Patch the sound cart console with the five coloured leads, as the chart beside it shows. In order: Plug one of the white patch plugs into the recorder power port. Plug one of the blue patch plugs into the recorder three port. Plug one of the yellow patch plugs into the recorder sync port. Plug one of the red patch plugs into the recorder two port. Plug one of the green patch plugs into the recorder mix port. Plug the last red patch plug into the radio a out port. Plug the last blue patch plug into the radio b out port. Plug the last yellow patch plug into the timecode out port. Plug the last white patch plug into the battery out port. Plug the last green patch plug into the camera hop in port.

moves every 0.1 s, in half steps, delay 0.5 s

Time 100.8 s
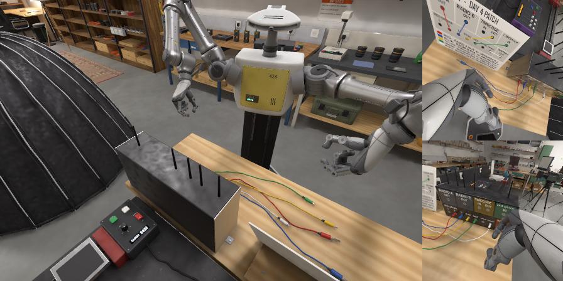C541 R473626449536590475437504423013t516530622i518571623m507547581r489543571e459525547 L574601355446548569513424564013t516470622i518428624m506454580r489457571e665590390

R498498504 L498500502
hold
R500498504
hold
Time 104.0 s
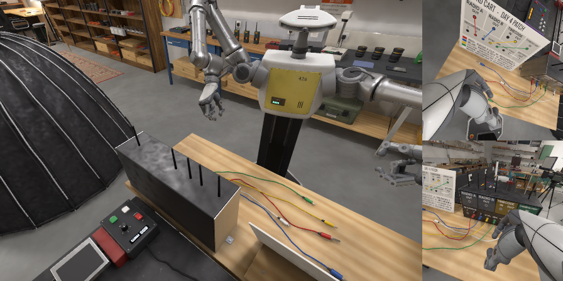C541 R502625439537588472435503424013t516530622i518571623m507547581r489543571e487529541 L604601346446548569513424564013t516470622i518428624m506454580r489457571e696589381

R468500462487508483500e428584501
R470504457489508481500e424592491
R476512451491508480500e421600478
R485518443491506480500e422606462
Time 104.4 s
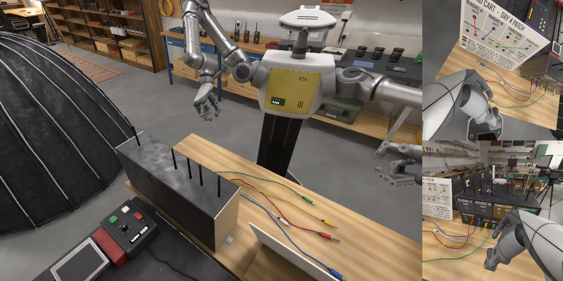C541 R497624435543583464432503427013t516530622i518571623m507547581r489543571e476539544 L604601346446549569513424564013t516470622i518428624m506454580r489457571e696589381

R493526434493502478500
R505530424495500480500e431608423
R522536415499498480500e438604403
R540538408501496482500e449598384
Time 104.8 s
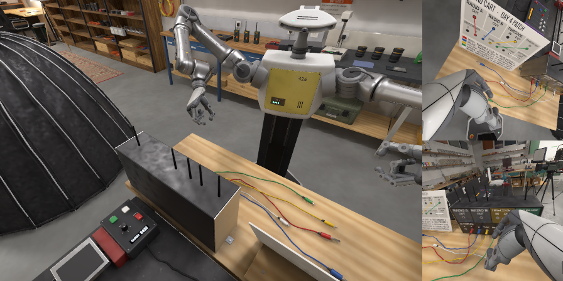C541 R491624425550574455429506430013t516530622i518571623m507547581r489543571e461557543 L604601346446549569513424564013t516470622i518428624m506454580r489457571e696590381

R557542402503494486500e462590368
R573542401504492490500e477580357
R591540400506488494500e493566342
R606538405508486498500e509552336
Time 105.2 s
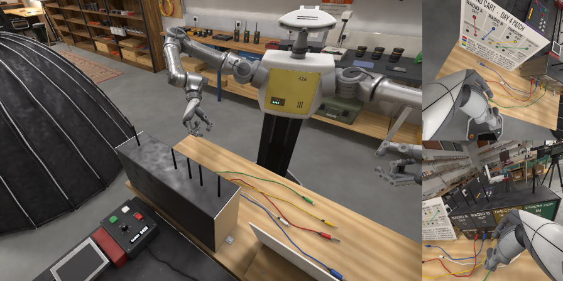C541 R491629411561563452430515430013t516530622i518571623m507547581r489543571e447578529 L604601346446549569513424564013t516470622i518428624m506454580r489457571e696590381

R618536409508486502500e526536333
R626536416510486508500e542524330
R632532424509484512500e558504336 Le496494498
R633532436507484518500e571496341
